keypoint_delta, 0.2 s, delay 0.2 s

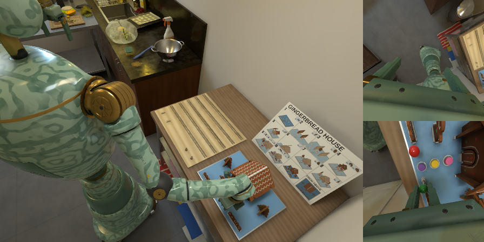R 236 865 243, 0 100 -1, 88 0 47, 21. L -533 422 826, 0 100 0, 96 0 -29, 110. Base. Camera 942, 3 77 64, 100 -3 0

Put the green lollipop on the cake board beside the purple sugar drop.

R500510500504500502497500498 L500500500
